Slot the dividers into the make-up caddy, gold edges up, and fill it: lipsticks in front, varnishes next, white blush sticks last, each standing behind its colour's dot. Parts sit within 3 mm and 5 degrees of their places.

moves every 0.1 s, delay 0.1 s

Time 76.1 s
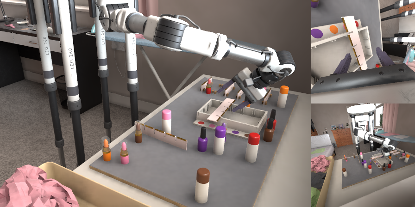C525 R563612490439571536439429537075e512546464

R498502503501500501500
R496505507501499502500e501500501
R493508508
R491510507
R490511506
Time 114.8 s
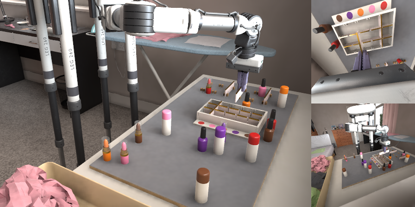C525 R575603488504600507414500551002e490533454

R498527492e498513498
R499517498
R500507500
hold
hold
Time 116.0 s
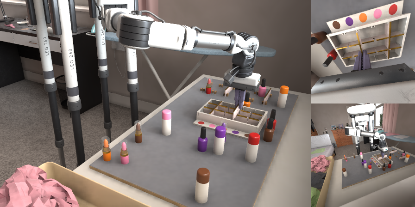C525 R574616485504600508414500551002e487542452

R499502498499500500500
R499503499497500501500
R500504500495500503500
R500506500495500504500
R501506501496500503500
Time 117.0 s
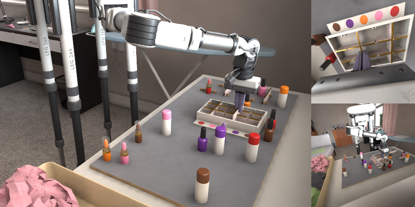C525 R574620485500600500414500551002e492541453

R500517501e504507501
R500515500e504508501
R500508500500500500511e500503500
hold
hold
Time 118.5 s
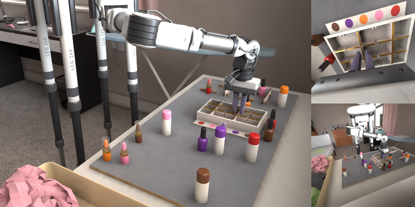C525 R574619485500600500414500551013e492541454

R503464524e510478506
R506476539e519486509
R506489548e524493511
R507496551e526497512
R506499552e530499515
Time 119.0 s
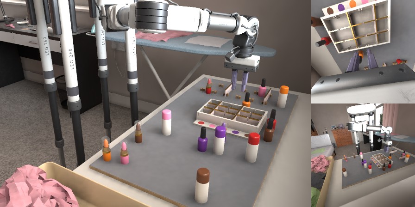C525 R576605503500600500414500551024e498532457

R507500552e531499517
R507501552501500500500e531499519
R507501552
R506500551
R506501551
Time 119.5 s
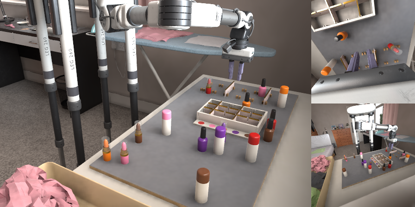C525 R580605531500600500414500551024e514532467

R507506551e532504528
R507513548e531505530
R505523536
R503529523
R501525511
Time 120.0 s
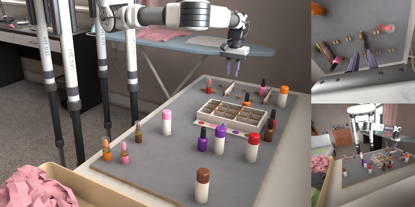C525 R583613554500600500414500551024e530535481

R500515503
R500507500
hold
hold
hold
R500505499
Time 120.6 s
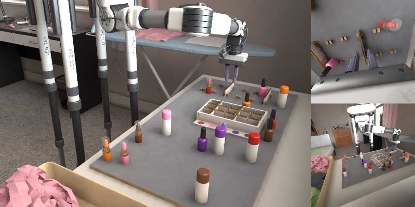C525 R583619556500600500414500551024e532540483

R499512499500499500500
R499517500e502507502
R500518500e502506502
R500514500
R500508500
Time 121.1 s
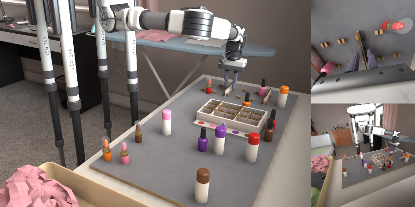C525 R583626555500600500414500551024e533543483

R500503500
R500501500
R500500500500500500476
hold
hold
hold
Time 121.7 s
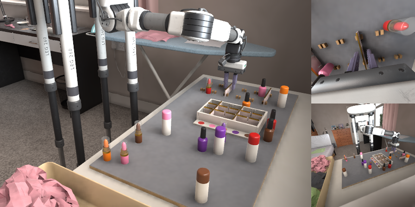C525 R583627555500600500414500551017e533544484

hold
hold
hold
hold
R500489499
R500477498
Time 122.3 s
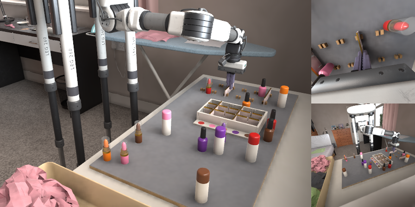C525 R583627555500600500414500551002e533544484

R498463494e492479492
R496456488e488474489
R494455478501500500500e480474482
R491460470
R489468461501501500500
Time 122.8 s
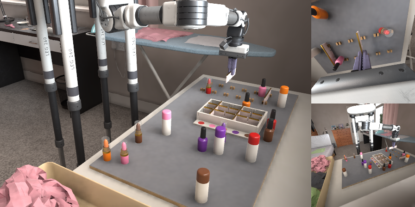C525 R581606548501600501414500551002e527534478

R488477456501501499500
R487485453502500499500e460492471
R487491451
R487495450501500499500
R486499450502500499500
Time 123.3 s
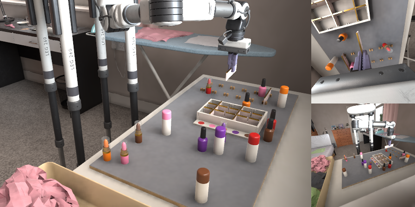C525 R575596526502600504414500551002e508528463

R486502449e458504480
R487505450501500499500e461505484
R487513452501500499500e463510486
R488522457e470515489
R492530469501500500500e481516493
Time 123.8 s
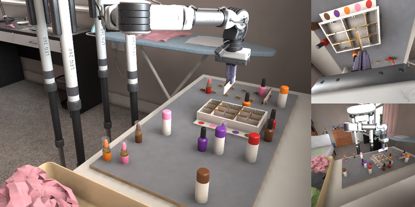C525 R567600497504600507414500551002e486532453

R495534482e488517495
R498528492
R500516497
R500507500
hold
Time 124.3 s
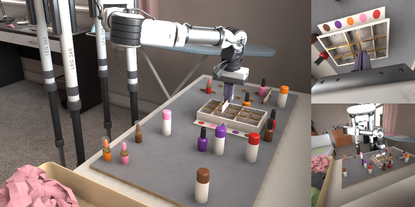C525 R565613490504600508414499551002e481540450

hold
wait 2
R500504499501501499500
R499508499
R499509499
R500507500
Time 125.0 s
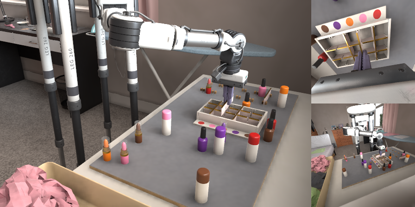C525 R565615490505600509414500552002e480542450

R500505499
R499503498499500500500
R499503499497500501500
R500504500495500503500
R500505500495500504500
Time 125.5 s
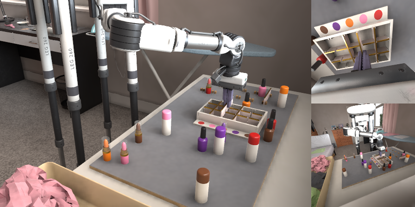C525 R565618490504600506414500551002e481543450

R500506500495500503500
hold
R500502500
hold
hold
R500509500e503501501
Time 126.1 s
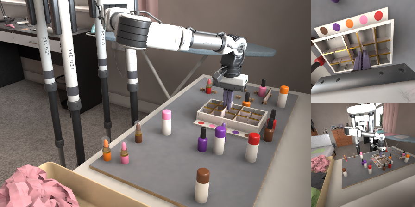C525 R565619490500600500414500552002e485542451

R499517500
R500515500
R500509500500500500511
hold
hold
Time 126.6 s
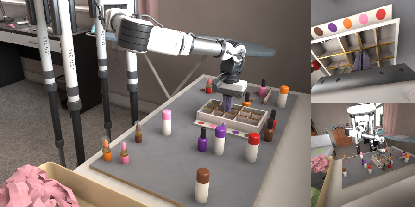C525 R565625490500600500414500551002e486544451

hold
hold
hold
hold
hold
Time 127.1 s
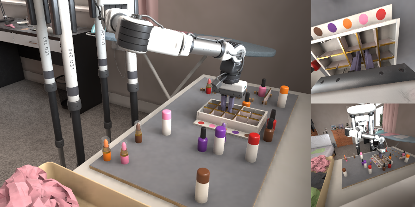C525 R565625490500600500414500551013e486544452

hold
R500487500
R501473500
R505459504e502478502
R511453510500500500511e509474505
R522456518e523477510
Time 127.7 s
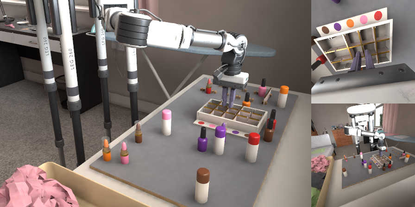C525 R566615491500600500414500552013e486539452

R531465526e534485514
R538476532e544492519
R542486535e547495523
R544493535500499500500e549500527
R544498536e548504530
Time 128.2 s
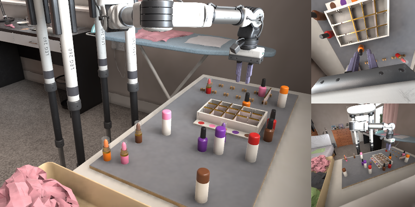C525 R582598505500600500414500551024e504531460

R544500536e546505533
R544500536e543503536
R544501536
R543505535
R536515529
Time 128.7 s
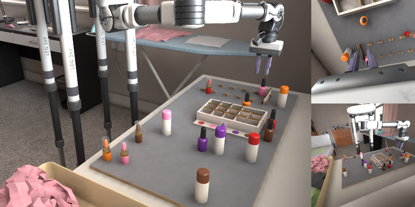C525 R606598524499600500414499551024e528533479

R526523520e521514527
R514522510e511510515
R505515503500499499500
R500508499
hold
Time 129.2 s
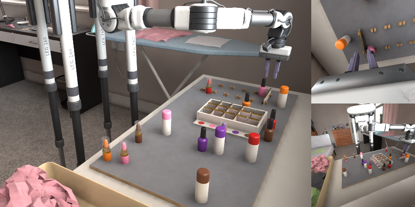C525 R617607534500600500414499550024e538540492

hold
hold
R501508500
R501517500500501500500
R501529500
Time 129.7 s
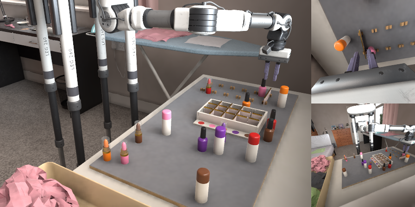C525 R617610534500600500413500550024e538541491

R500536500e502516502
R500535500
R500527500
R500518500
R500510500
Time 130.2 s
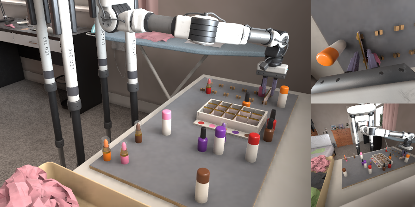C525 R617626534500600500414499551024e539549492

hold
hold
R500500500500500499476
hold
R500500500500500500500
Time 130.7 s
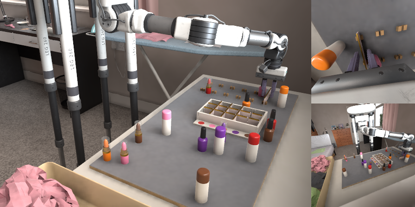C525 R617627534501600500414500551024e539550493

hold
hold
hold
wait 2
R500489499
R499477498
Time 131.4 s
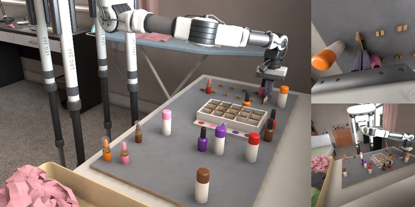C525 R617627534500600500414500551002e539550493

R496464495
R493457491e493474489
R489456482e486473482
R484460475501500500500e480475476
R479468468502500500500
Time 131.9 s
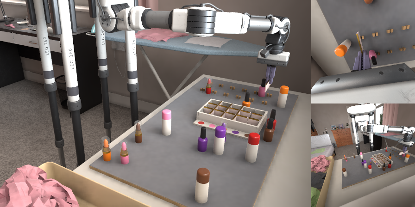C525 R615611531501600500414501551002e535540487

R476475464502500500500
R475484461502500499500
R474490459e464493469
R473495457502500500500e465496472
R472498457502500500500e464498474
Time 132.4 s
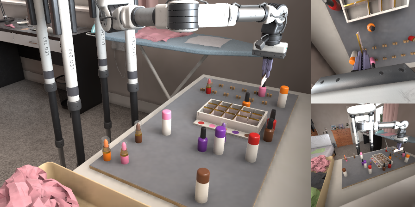C525 R602597510503600504414501551002e519534470

R473503457502501499500e462502475
R473506458e463504478
R475514460501500499500e465509481
R477522464501500499500e468513484
R483530474501500500500e480516490
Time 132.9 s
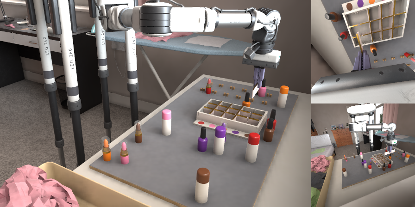C525 R588599488504600507414500551002e499535457

R490533485501500500500e488518494
R496527493e497513498
R499517498
R500507500
hold
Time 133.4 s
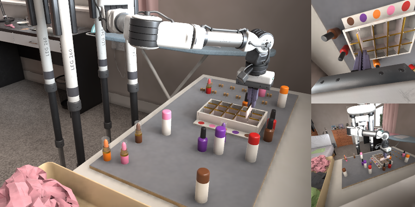C525 R583613480505600508414500551002e493543454

hold
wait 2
R499504499
R499508498501500500500
R499509498
R499508499
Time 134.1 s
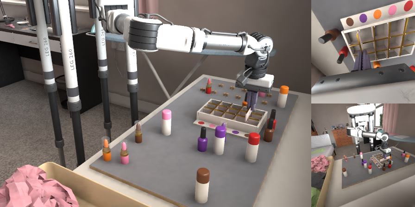C525 R583615479505599509414499551002e493544454

R499505499
R499503498499500500500
R499502499497500501500
R500503500496500503500
R500505500495500504500
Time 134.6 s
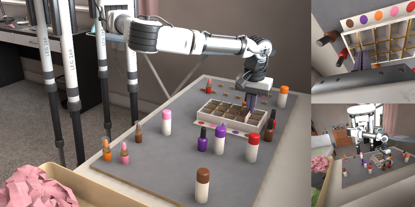C525 R582618479504600506414500551002e493545454

R501507501495500503500
hold
R500501500499500500500
hold
hold
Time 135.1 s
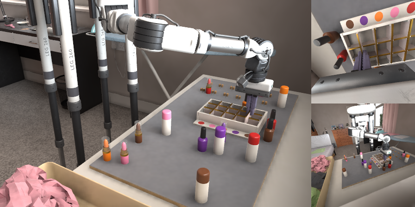C525 R583620479500600501414500551002e497544455

R500509500
R500517501
R500516501
R500508500500500500511e503500501
R500502500e501497500
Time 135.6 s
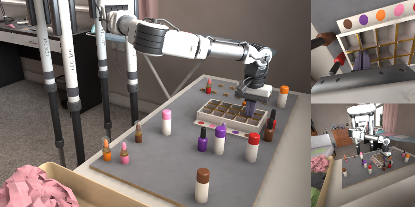C525 R583625479500600501414500551002e497547455

hold
R500502500
hold
hold
hold
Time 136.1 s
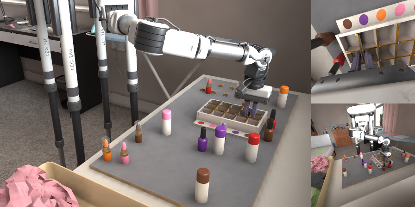C525 R583626479500600501414500551013e498547456

hold
hold
hold
hold
R500489500
R500477499
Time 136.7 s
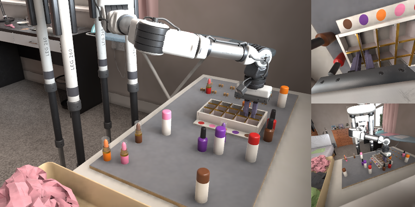C525 R583625479500600501414500551013e498547456

R498464498
R494457495500500500531e489476497
R484459487e479475494
R474467478e471480492
R466480471e461488490
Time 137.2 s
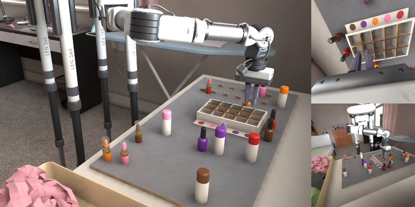C525 R581609477501600501414500551013e492537454

R462489468e459493491
R461496467e457497492
R462500468e461498495
R467507472
R474513477499500501500
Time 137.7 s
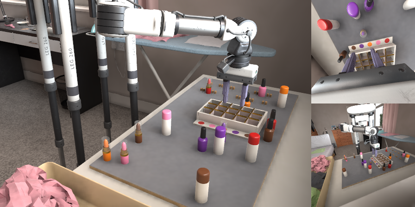C525 R560601460501600501414500551044e471533449

R485514487
R495512496
R500507500500500500500
hold
hold
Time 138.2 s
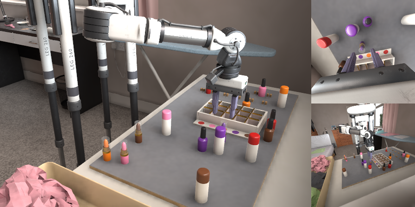C525 R553607453500600500414500551044e464536449

hold
R502508500
R504517500
R503525500e505512499
R501526500e503511499
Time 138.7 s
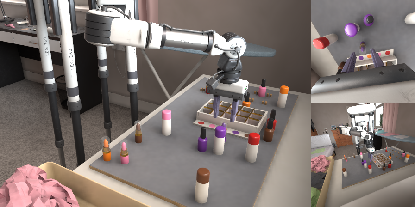C525 R554612453500600500414500551044e465539448

R500519500e502508500
R500510500
R500504500
hold
R500500500500500500475
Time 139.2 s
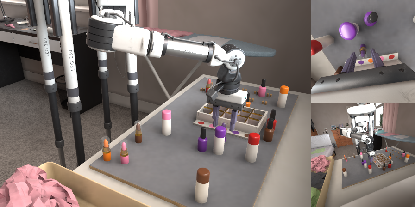C525 R554619453500600500414500551044e466542448

hold
hold
hold
hold
hold
hold
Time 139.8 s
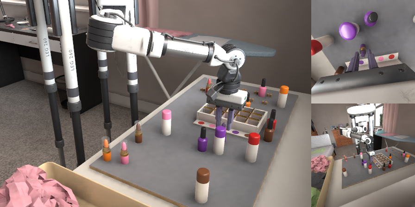C525 R554619453500600500414500551023e466542448

hold
R500500500500500500495
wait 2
R500489501
R501477501
R503464503
R506456506e504475503
R511453512
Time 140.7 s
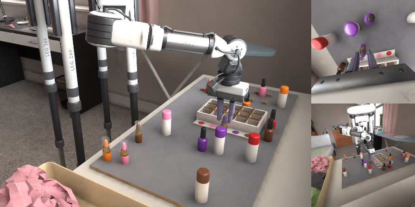C525 R555610454500600500414500551023e465538448

R518457519
R526471527
R532486532e534492506
R532497533e535496507
R527503528e532499507
